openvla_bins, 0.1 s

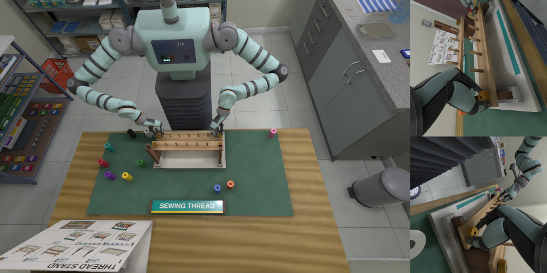R -236 -6 955, 12 79 60, 98 -19 6, 8, tips 12 24 105, 13 53 105, 6 37 56. L 70 -9 940, 29 72 63, 80 -54 25, 9, tips 12 -23 104, 13 -53 105, 6 -37 55. Base. Camera 913, -5 -48 -88

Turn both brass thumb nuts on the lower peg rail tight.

128 128 128 129 137 145 0 128 128 128 128 128 128 128 128 128 128 128 128 129 137 144 0 128 128 128 128 128 128 128 128 128 128 128 128
